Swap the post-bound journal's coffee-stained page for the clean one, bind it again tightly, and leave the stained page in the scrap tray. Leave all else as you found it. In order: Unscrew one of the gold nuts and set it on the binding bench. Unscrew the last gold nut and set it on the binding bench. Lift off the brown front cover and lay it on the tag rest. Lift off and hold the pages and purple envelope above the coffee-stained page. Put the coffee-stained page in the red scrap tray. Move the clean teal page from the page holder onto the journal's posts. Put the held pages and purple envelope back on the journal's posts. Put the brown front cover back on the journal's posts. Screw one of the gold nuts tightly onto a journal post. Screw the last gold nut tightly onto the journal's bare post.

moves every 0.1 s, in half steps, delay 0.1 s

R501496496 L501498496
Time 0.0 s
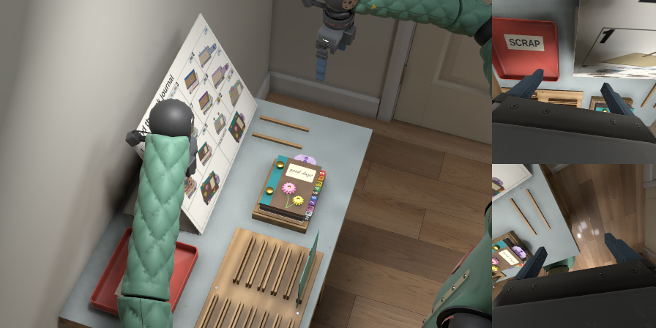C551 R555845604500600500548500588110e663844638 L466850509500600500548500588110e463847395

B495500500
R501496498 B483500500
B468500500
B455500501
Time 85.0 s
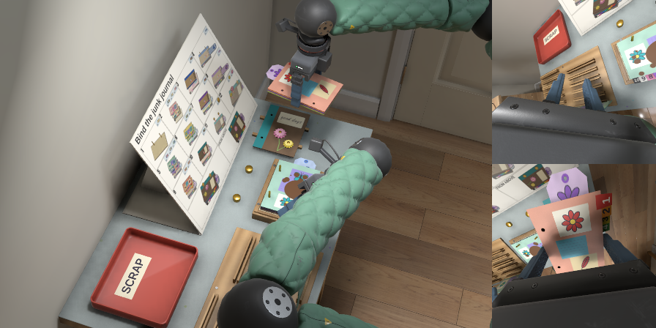C551 R538840579500600500540501591101e653819619 L527846494428569493559566546035e510764394

R501492504501480498500e497490497 L545512535488520528500e543458603
R501496498500494500500 L542514538488520528494e553460605
L537520539488520528500e552470607
L535520540490520530496e550482607
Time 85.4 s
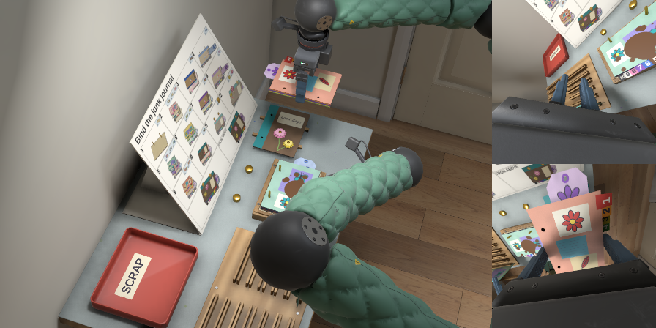C551 R539840580500600500532500595101e653817619 L535849502415553499550580533023e519756410

L532524542490520528500e572472612
L530526541488522528497e584472613
R501494496 L530526543488522530500e568496609
L530530543490520528496e553518605
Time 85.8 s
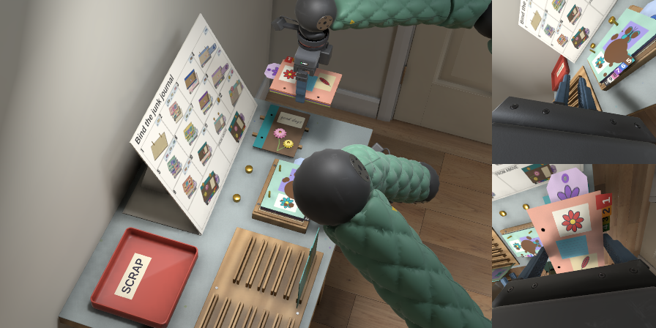C551 R539839580500600500533500595101e653817619 L543856513405530511532593517016e539748440

L528532543490520528500e554524601
L528530543488520528497e559526598
L532530544488520530500
L530532543490520528500
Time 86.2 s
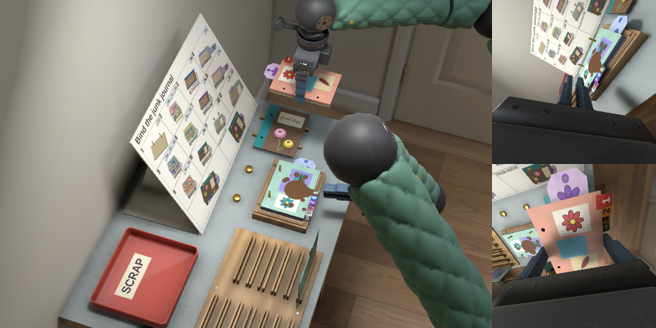C551 R538839580500600500533500595101e653817619 L549864523403510524512599505008e553753461

L518540534492516521500
L502546525494512515500e504558555
L490538514e466562526
L488528505499502502500e464550511
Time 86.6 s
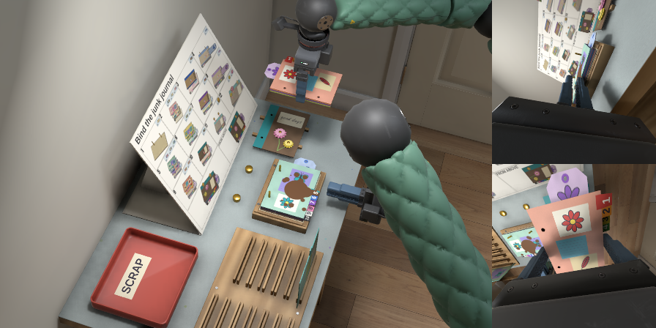C551 R538839580500600500533500595101e653817619 L550873530405500532500600500008e554763472

L494512500
hold
hold
hold
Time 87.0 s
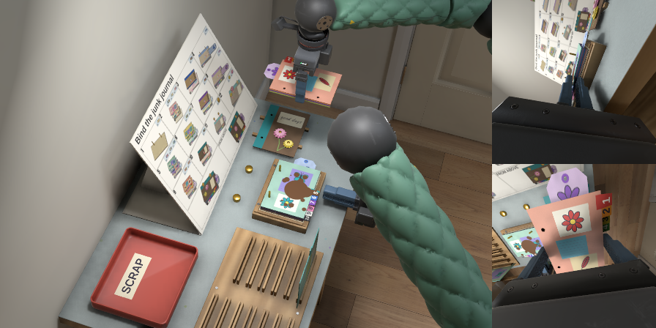C551 R539839580500600500533500595101e653817619 L549875530405500533500600500008e553765473

hold
hold
R499496496 L499498496
R498496493 L498498493
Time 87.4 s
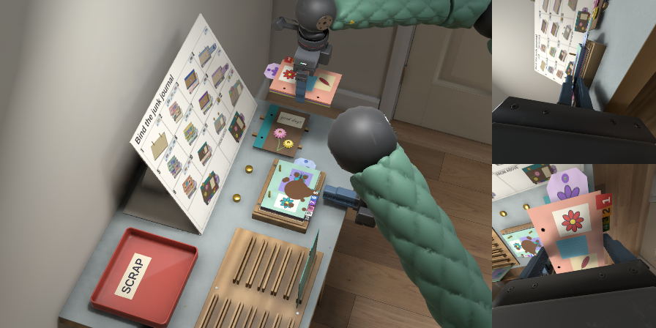C551 R538840580500600500533500595101e653817619 L549875530405500533500600500008e553765472

hold
hold
hold
hold
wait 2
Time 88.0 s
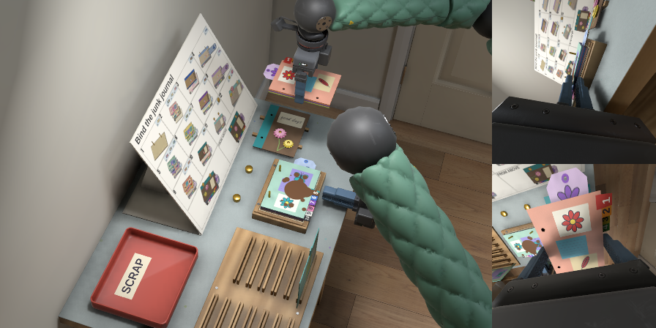C551 R538840579500600500533500595101e652817619 L549875529405500533500600500008e552765472

hold
hold
hold
L502496499
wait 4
L498496499
L496496499
L494494500
L494494500
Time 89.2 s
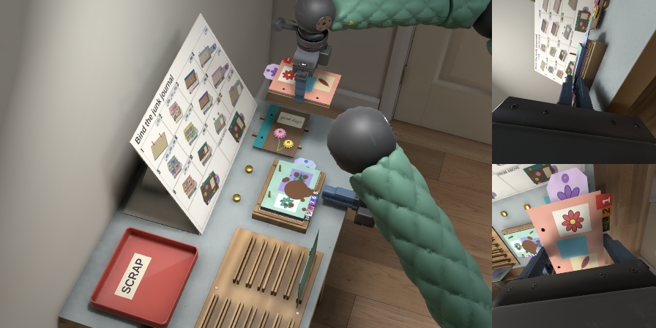C551 R538840579500600500533500595101e652817619 L548875530405500533500600500008e552765472

L494496500
L492498500
L492498500
L492496500
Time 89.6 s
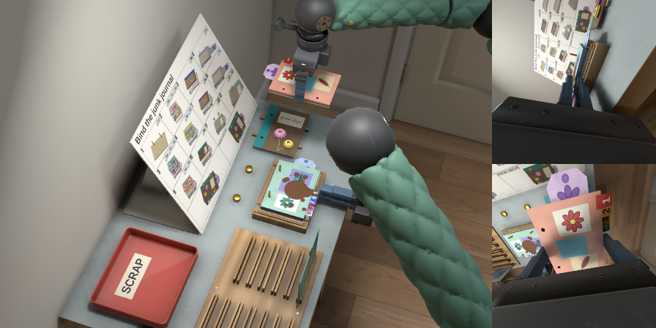C551 R538840579500600500533500595101e652817619 L546875530405500533500600500008e552765471

L494496500
L494498500
L494498500
hold
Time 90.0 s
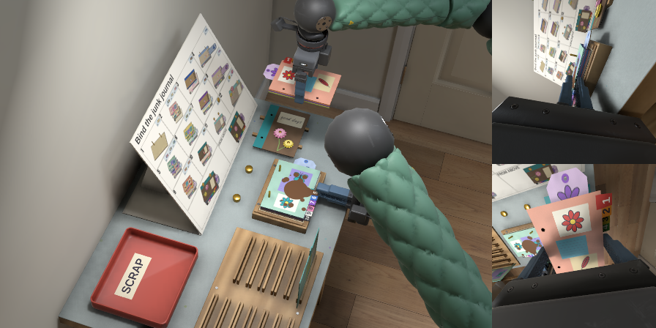C551 R538840579500600500533500595101e652817619 L544875531405500533500600500008e551765471

hold
hold
L501496498500500500492
hold
hold
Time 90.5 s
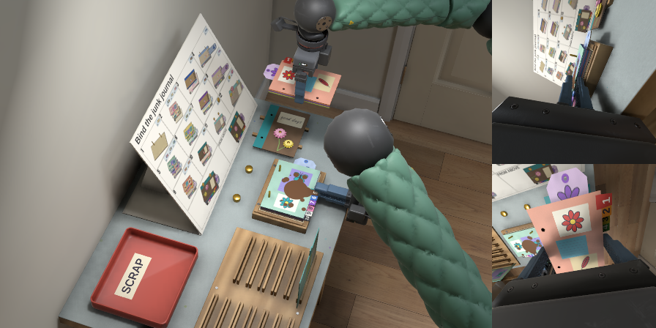C551 R538840579500600500533500595101e652817619 L544874531405500533500600500005e551765470

L501498496
hold
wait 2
L501490498
L501482498
